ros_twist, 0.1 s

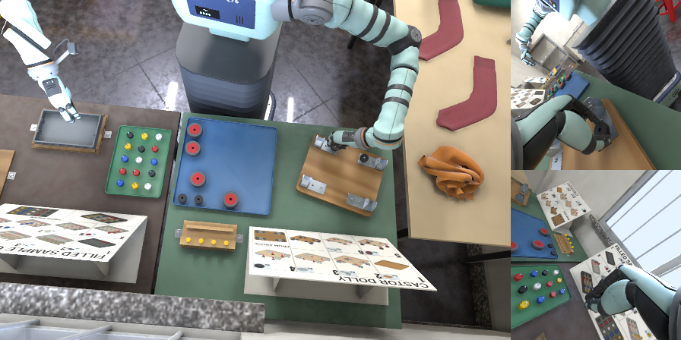R 470 -298 219, 14 10 -98, 81 57 17, 0, tips 12 34 104, 18 42 105, 4 41 105. L 295 420 40, 1 0 -100, 2 100 0, 11, tips 14 -23 104, 12 -57 105, 5 -36 57. Base. Camera 794 206 1065, -33 -2 -94, -22 97 6

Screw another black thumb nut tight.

right_twist: {linear: {x: 0.000, y: 0.000, z: 0.000}, angular: {x: 0.00, y: 0.00, z: 0.00}}
right_gripper: {position: 0.000}
right_thumb: {thumb_x: 0.000, thumb_y: 0.000, thumb_z: 0.000}
right_index: {index_x: 0.000, index_y: 0.000, index_z: 0.000}
right_middle: {middle_x: 0.000, middle_y: 0.000, middle_z: 0.000}
left_twist: {linear: {x: -0.003, y: -0.001, z: 0.004}, angular: {x: 0.02, y: 0.00, z: -2.07}}
left_gripper: {position: 0.000}
left_thumb: {thumb_x: 0.000, thumb_y: 0.000, thumb_z: 0.000}
left_index: {index_x: 0.000, index_y: 0.000, index_z: 0.000}
left_middle: {middle_x: 0.000, middle_y: 0.000, middle_z: 0.000}
cmd_vel: {linear: {x: 0.000, y: 0.000}, angular: {z: 0.00}}
